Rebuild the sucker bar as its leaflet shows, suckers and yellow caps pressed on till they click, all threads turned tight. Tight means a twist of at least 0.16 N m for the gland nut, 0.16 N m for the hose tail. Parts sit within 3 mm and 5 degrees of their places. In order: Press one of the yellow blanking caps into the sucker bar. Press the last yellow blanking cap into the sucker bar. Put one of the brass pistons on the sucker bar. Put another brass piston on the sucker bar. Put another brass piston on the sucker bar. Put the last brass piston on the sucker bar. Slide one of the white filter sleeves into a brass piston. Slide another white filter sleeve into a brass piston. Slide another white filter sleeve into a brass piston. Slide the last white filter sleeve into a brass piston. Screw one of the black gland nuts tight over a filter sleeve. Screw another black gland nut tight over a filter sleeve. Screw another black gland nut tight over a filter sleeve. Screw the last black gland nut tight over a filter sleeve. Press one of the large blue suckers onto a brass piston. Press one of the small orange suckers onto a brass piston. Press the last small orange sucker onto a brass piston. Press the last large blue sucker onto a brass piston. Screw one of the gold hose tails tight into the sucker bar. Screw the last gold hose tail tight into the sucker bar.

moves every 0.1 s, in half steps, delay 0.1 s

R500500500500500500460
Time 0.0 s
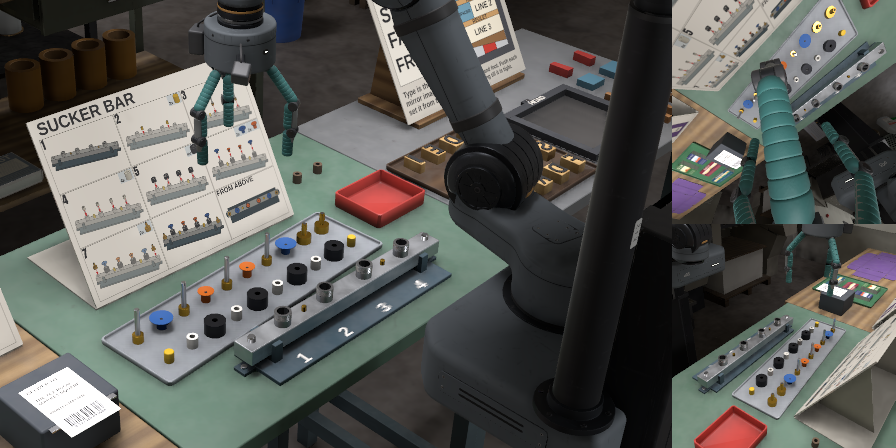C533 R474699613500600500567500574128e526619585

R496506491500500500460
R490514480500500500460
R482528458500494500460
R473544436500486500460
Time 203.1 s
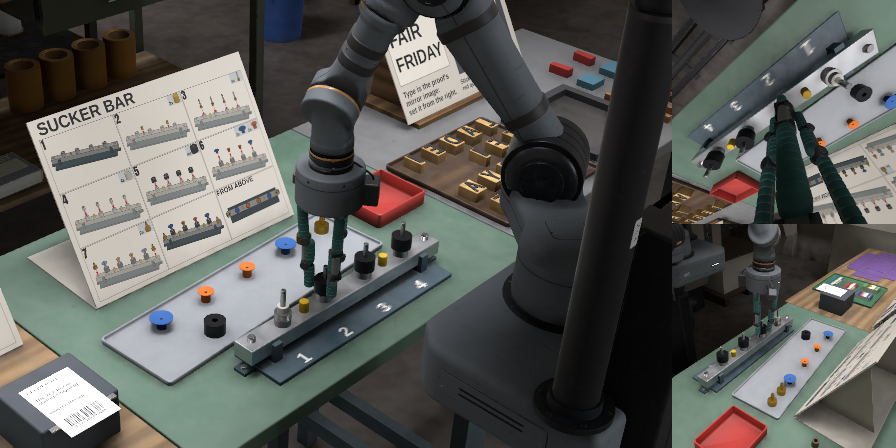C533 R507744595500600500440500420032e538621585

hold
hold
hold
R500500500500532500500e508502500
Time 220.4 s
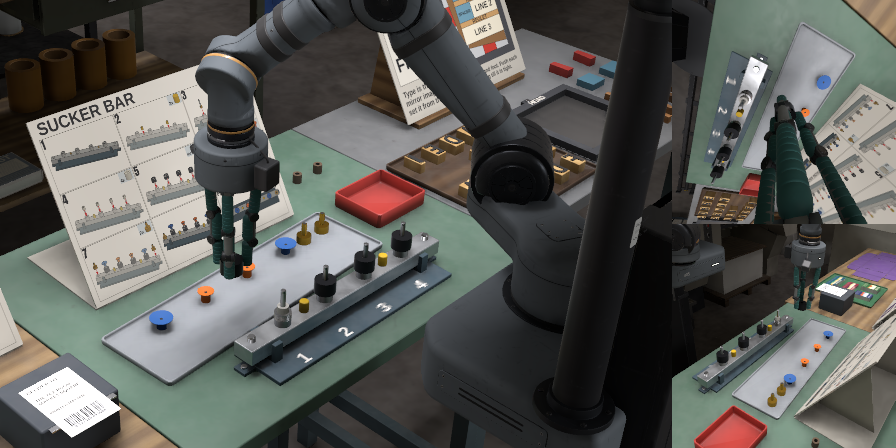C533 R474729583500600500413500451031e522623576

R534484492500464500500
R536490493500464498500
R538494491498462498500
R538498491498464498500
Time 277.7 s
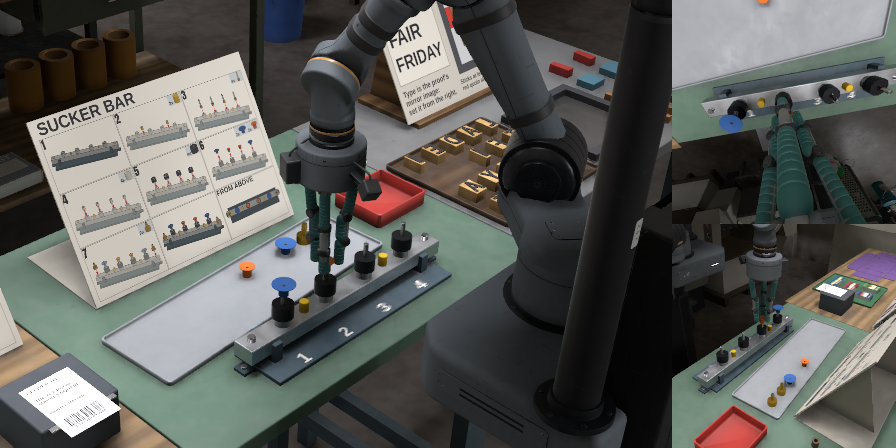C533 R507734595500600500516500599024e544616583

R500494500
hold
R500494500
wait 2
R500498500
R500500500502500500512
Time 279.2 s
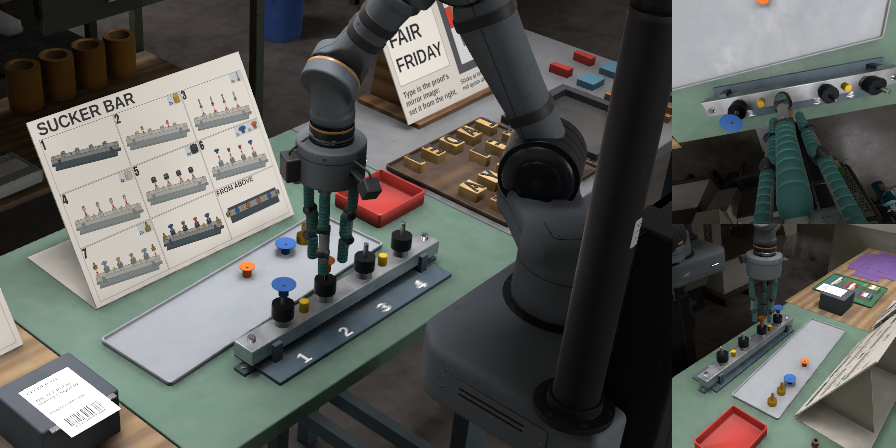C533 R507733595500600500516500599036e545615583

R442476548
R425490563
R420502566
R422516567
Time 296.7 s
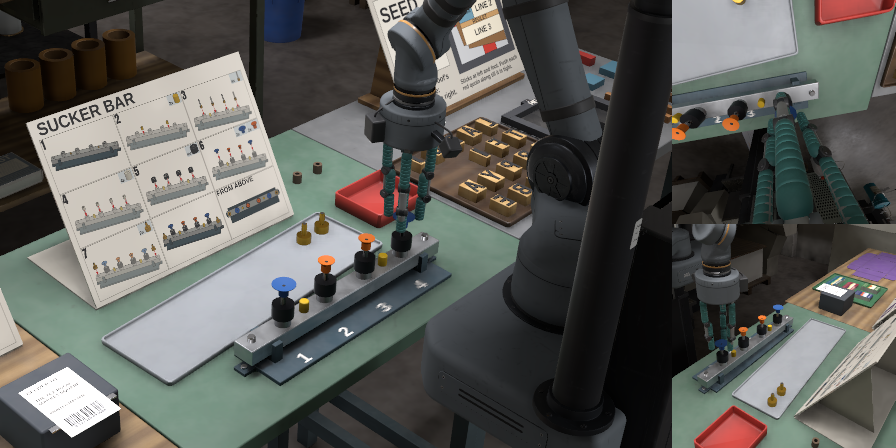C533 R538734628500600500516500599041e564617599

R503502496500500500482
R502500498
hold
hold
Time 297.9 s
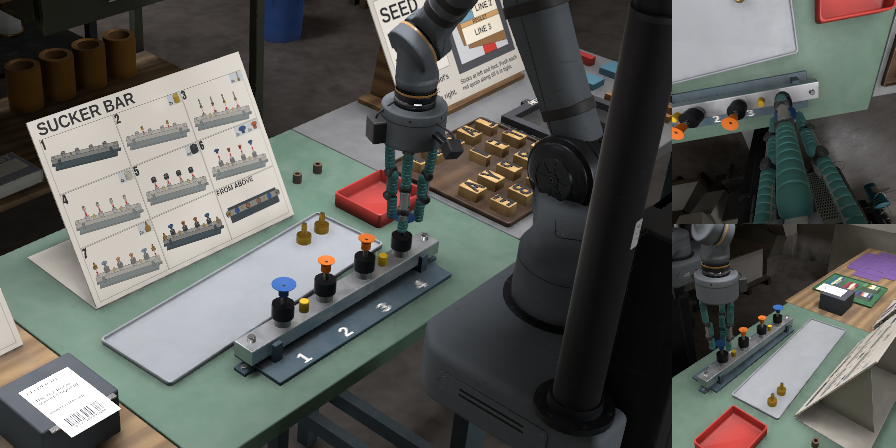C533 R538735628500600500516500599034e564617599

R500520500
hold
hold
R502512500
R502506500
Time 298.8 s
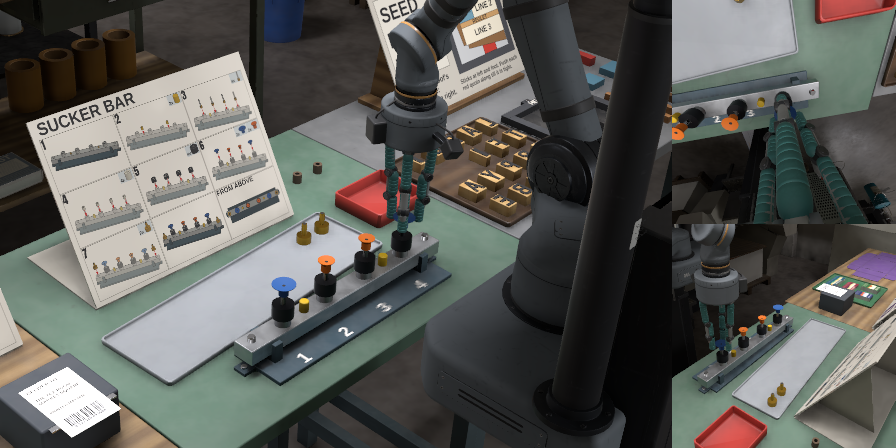C533 R538735628500600500516500599034e565617599

hold
R500496500
R500500500500500500513
hold
hold
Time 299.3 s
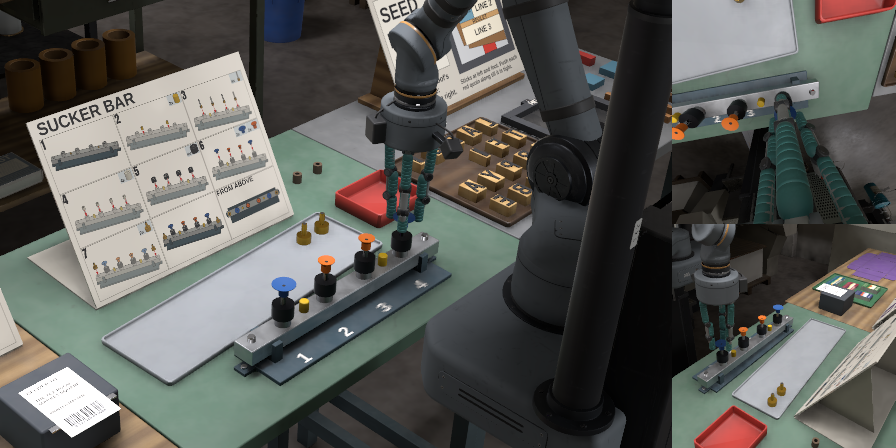C533 R538735628500600500516500599037e564617599

hold
hold
hold
R500484502
R495468505500498500488
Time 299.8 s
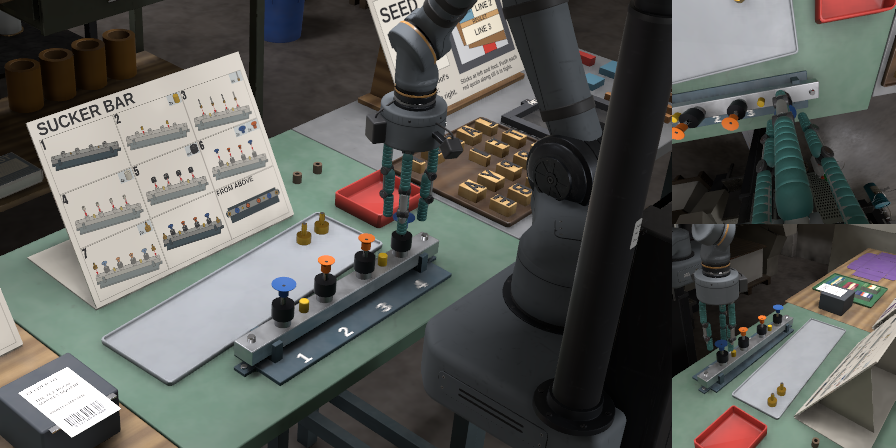C533 R538735628500600500516500599047e564617599

R478470518500488500500
R463480534500476500500
R456492540500468500500
R455496542500466500500
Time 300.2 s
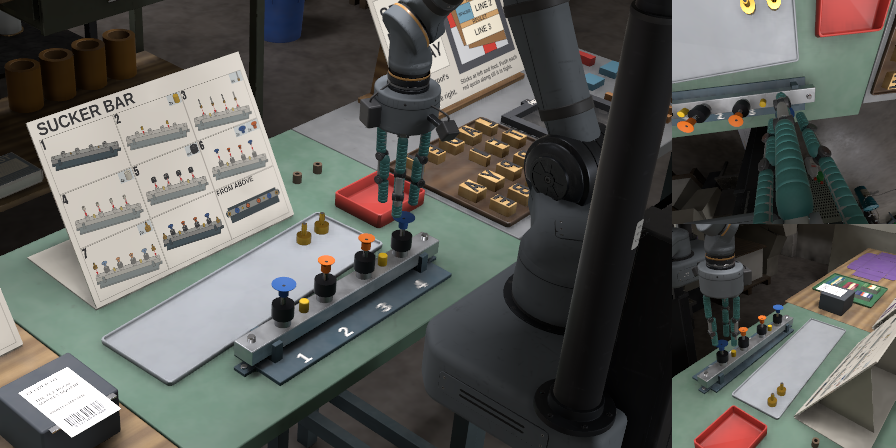C533 R534729632500600500507500600036e564616599

R458498541500464500500
R456500540502462500500
R456504540502464500500
R456506540500464500500
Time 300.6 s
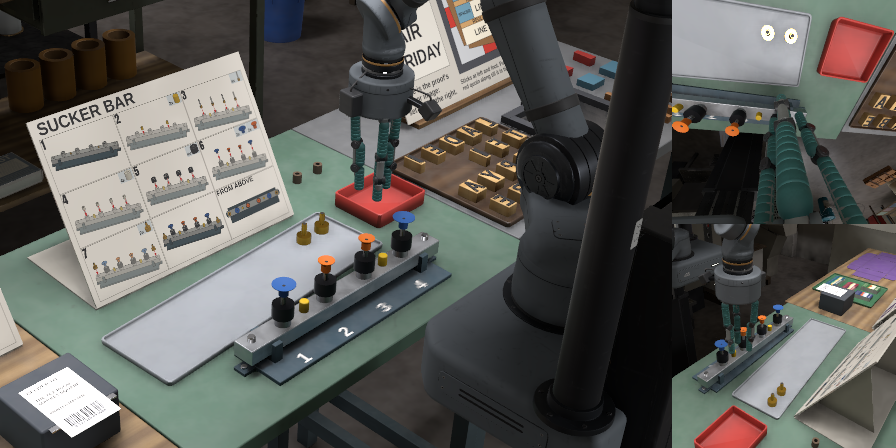C533 R526728640500600499483501599035e556621605

R458508541500464502500
R458512539502462502500
R458518537502464500500
R461526535502464500500
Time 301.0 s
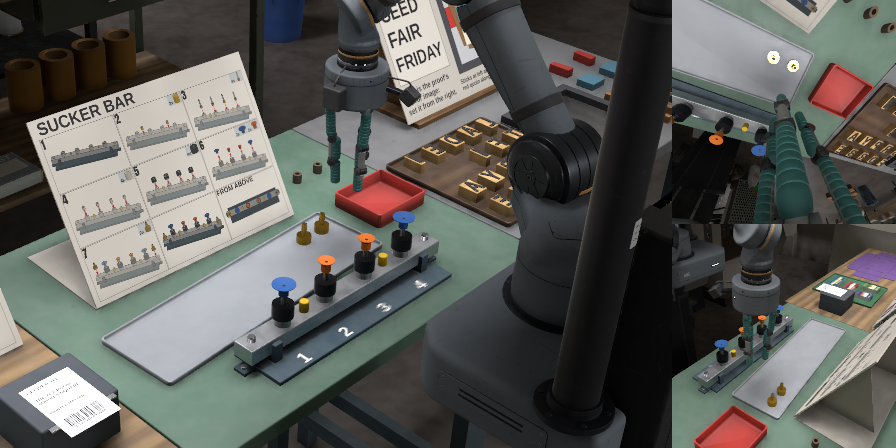C533 R516730650500600499453501588035e549627611

R465534534502464502500
R470542529502464502500
R476554522502470500500
R483560515502480500500
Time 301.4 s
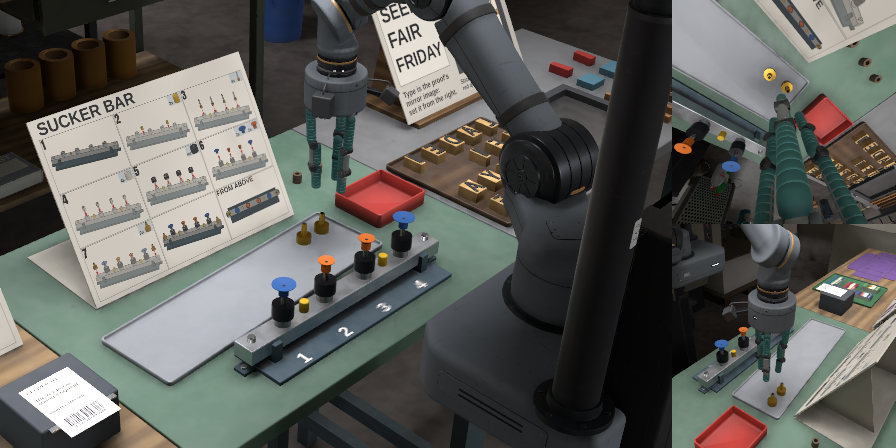C533 R508737657500600499431501573035e542636617

R490554508
R497542504
R500524500
R500508500
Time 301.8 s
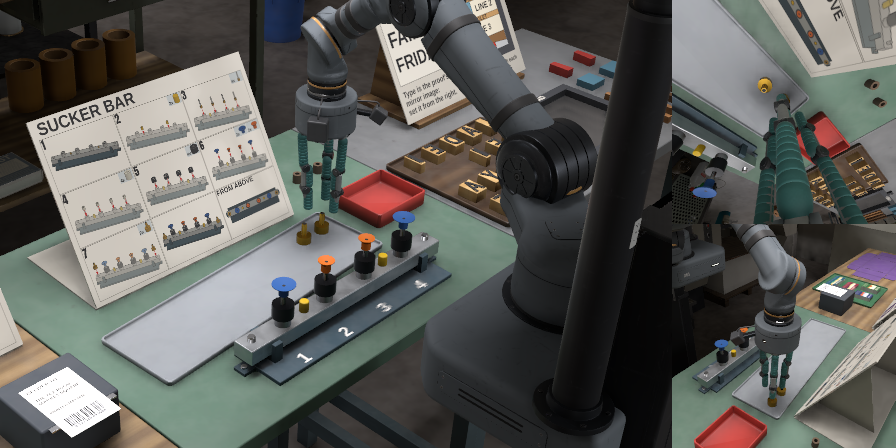C533 R506748659501600500425501566035e538643621

hold
R500500500
hold
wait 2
R502512500
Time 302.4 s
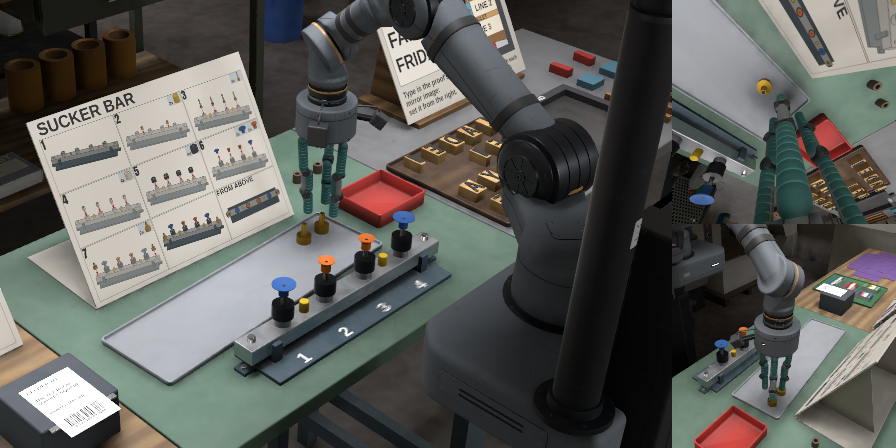C533 R506750659500600500425500566035e538644621

R502524500
R502536500
R500540500
R500534500
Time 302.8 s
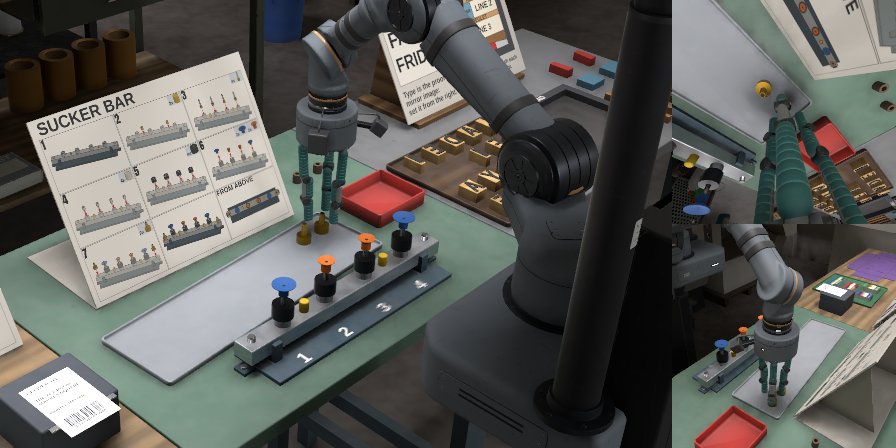C533 R506754659500600500425500566035e537646622

R500522500
R500510500
hold
hold
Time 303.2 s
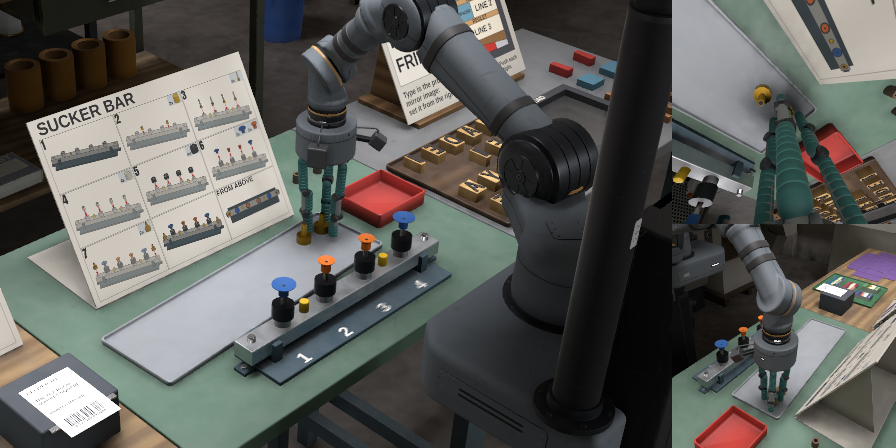C533 R506760659500600500425500566035e536649623

R500500500500498500480
hold
R500500500500500500500
hold
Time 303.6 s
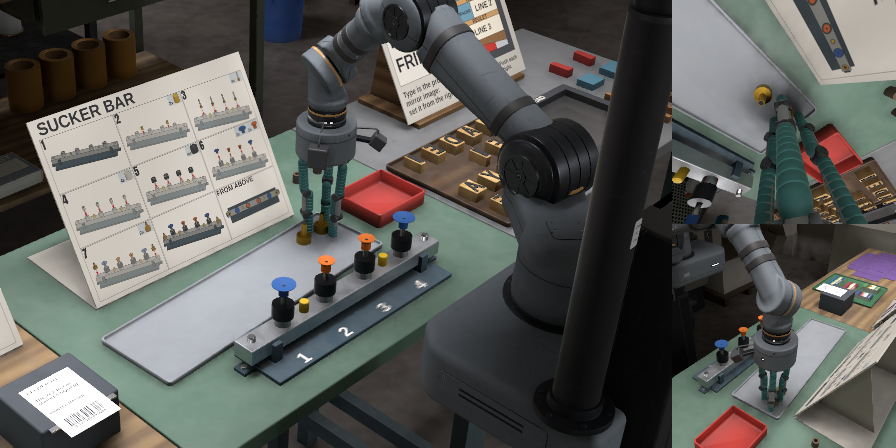C533 R506760659500600500425500566030e536650623

hold
hold
hold
hold
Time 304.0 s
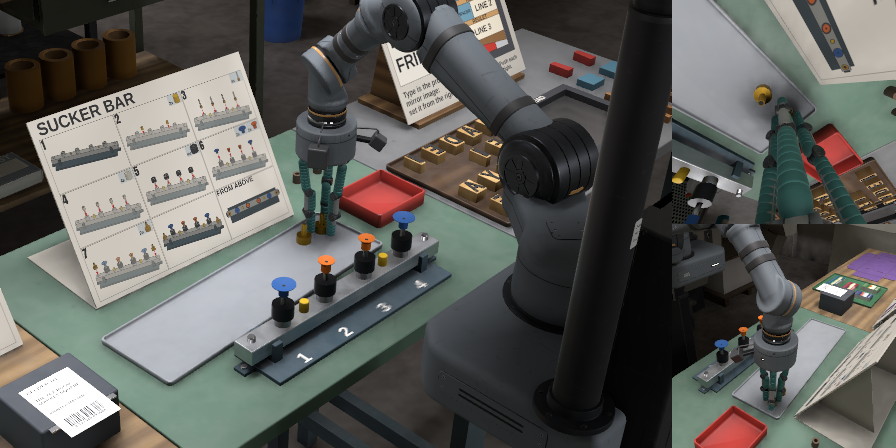C533 R506760659500600500425500566025e536649623

hold
hold
R500484500
R502462500e516482491
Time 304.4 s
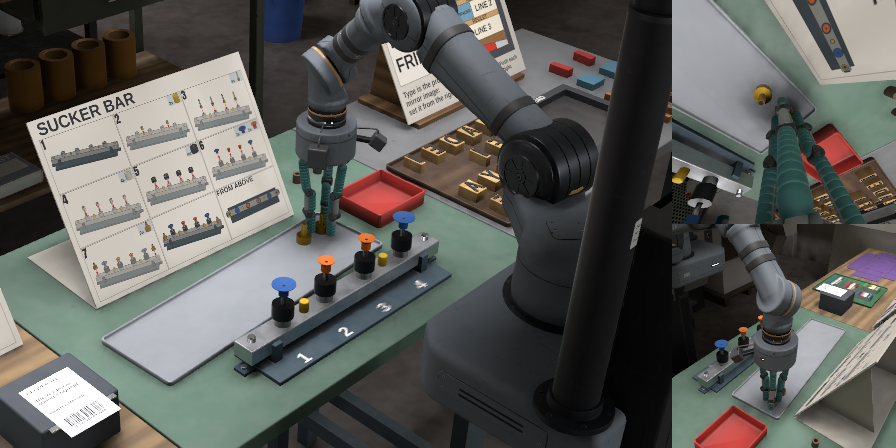C533 R506760659500600500425500566024e536649623

R511438496500492500500
R520422492500484500500
R534424484498474500500
R547434478498466500500
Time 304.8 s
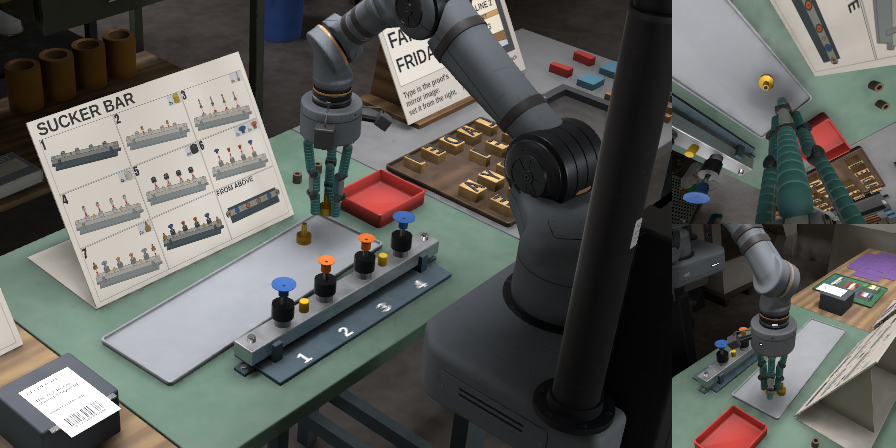C533 R508750658500600501422499563024e541642620

R560450475498464500500
R569462470498462498500
R573476467498462498500
R575486467498462500500
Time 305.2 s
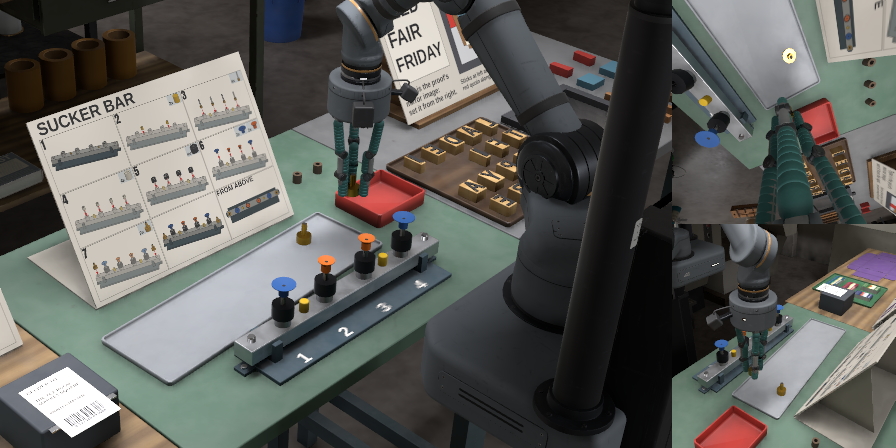C533 R518737654499600501409499542024e552630614

R578494466498462500500
R580498466498464500500
R578504466498470498500
R573508469498478498500
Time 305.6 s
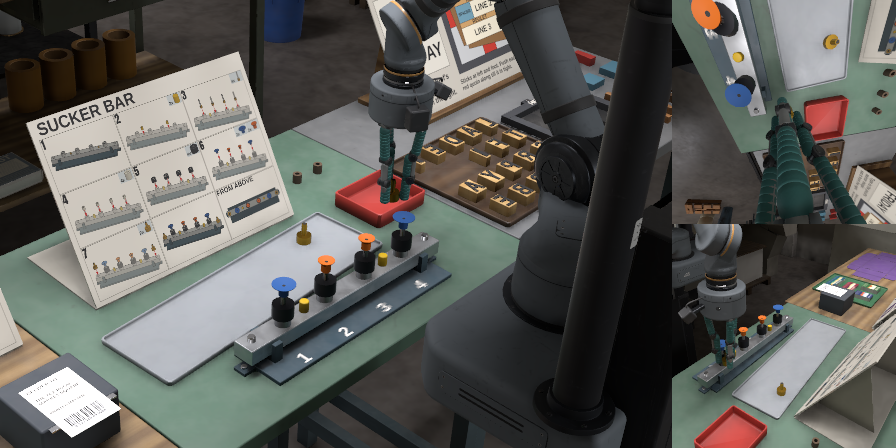C533 R536734645499600501401499512024e564623608

R553514477498488500500
R534516484498496500500
R516514493
R504512499
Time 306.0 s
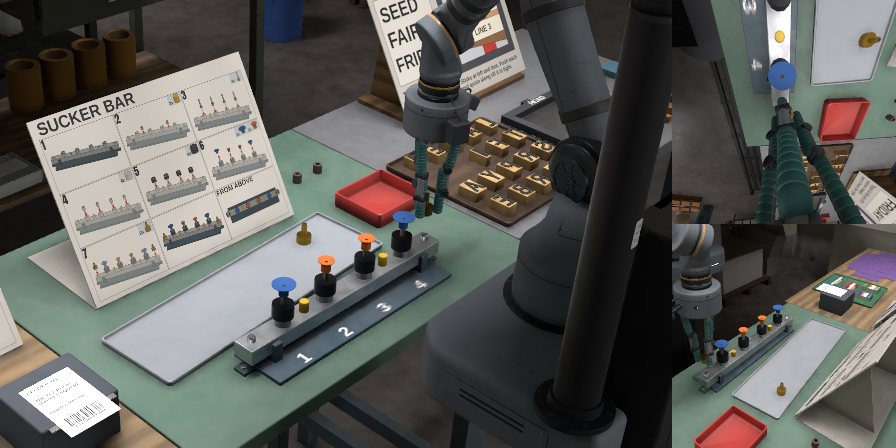C533 R548736640500600500400500501024e571621606

R500510500
R500508500
R500506500
hold
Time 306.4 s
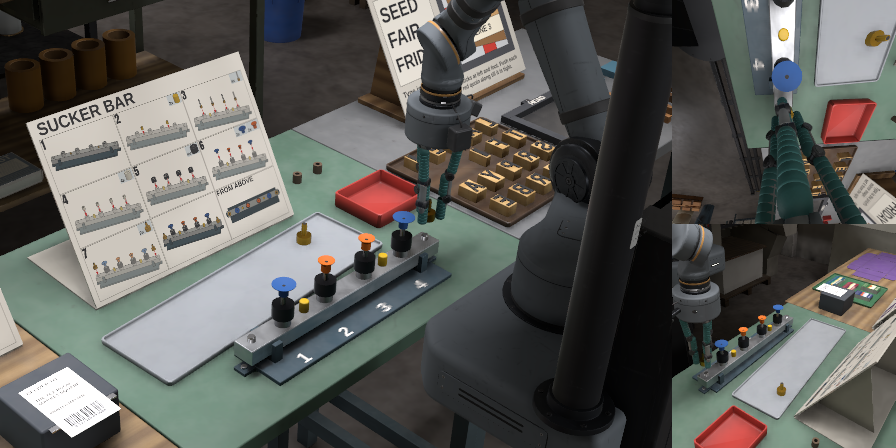C533 R549739639500600500400500501024e571622607

hold
hold
R500512500
R500524500
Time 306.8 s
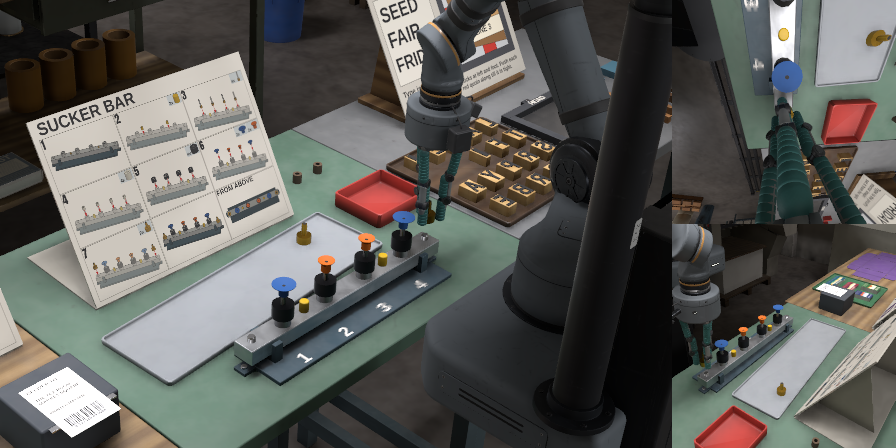C533 R549740639500600500400500501024e571622607

R500530500
R500528500
R500522500
R500516500
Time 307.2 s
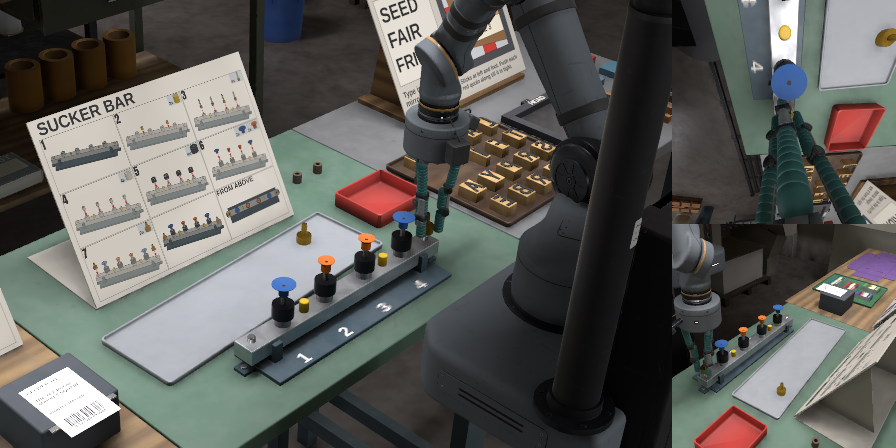C533 R549746639500600500400500501024e569625610

R502508500
hold
hold
R502502498500530500500
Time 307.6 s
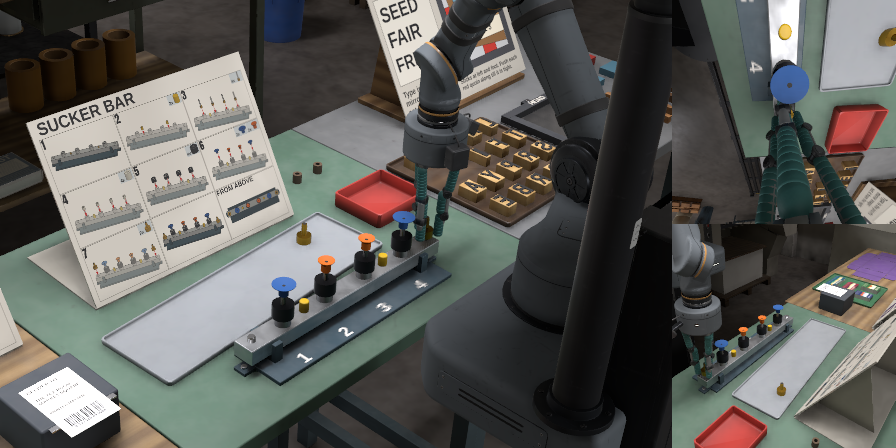C533 R549747640500600500400500501024e568626611

R502502498500564500500
R502502500500588500500
R502502500500600500500
R502502500500604500500e502502500
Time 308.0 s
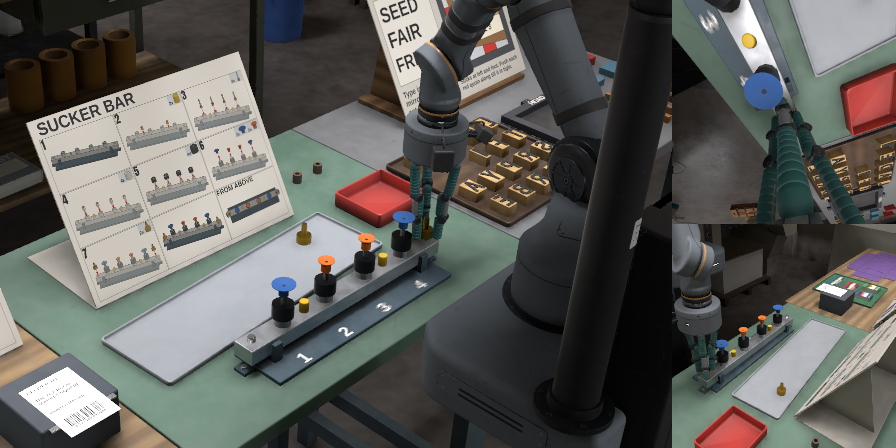C533 R549747639500600500412500548024e568626611

R502502500500606500500
R502502500500608500500
R502502500500608500500
R502502500500606498500
